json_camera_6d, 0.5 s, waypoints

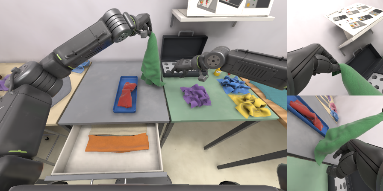R 183 -113 555, 0 36 93, -87 -46 17, 17, tips 13 18 104, 13 60 105, 5 36 62, -9 34 55, -18 33 50. L 30 -292 468, 43 8 90, -30 95 6, 0, tips 14 -36 105, 14 -46 106, 5 -38 52, -9 -36 47, -18 -35 43. Base. Head 0 49. Camera 1267, 0 -66 -75
{"right": {"position": [0.183, -0.113, 0.555], "rotation": [-0.488, 0.816, -0.312, -0.873, -0.456, 0.172], "gripper": 0.017, "thumb": [0.013, 0.018, 0.104], "index": [0.013, 0.060, 0.105], "middle": [0.005, 0.036, 0.062], "ring": [-0.009, 0.034, 0.055], "little": [-0.018, 0.033, 0.050]}, "left": {"position": [0.030, -0.292, 0.468], "rotation": [0.851, 0.296, -0.433, -0.301, 0.952, 0.058], "gripper": 0.000, "thumb": [0.014, -0.036, 0.105], "index": [0.014, -0.046, 0.106], "middle": [0.005, -0.038, 0.052], "ring": [-0.009, -0.036, 0.047], "little": [-0.018, -0.035, 0.043]}, "base": [0.000, 0.000, 0.000], "head": [0.001, 0.852]}

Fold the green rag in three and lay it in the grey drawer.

{"right": {"position": [0.183, -0.113, 0.555], "rotation": [-0.487, 0.816, -0.311, -0.873, -0.456, 0.172], "gripper": 0.018, "thumb": [0.012, 0.018, 0.105], "index": [0.013, 0.061, 0.105], "middle": [0.005, 0.037, 0.063], "ring": [-0.009, 0.034, 0.055], "little": [-0.018, 0.033, 0.050]}, "left": {"position": [0.030, -0.302, 0.457], "rotation": [0.850, 0.302, -0.431, -0.296, 0.952, 0.084], "gripper": 0.000, "thumb": [0.014, -0.055, 0.098], "index": [0.017, -0.025, 0.097], "middle": [0.005, -0.038, 0.052], "ring": [-0.009, -0.036, 0.047], "little": [-0.018, -0.035, 0.043]}, "base": [0.000, 0.000, 0.000], "head": [0.000, 0.852]}
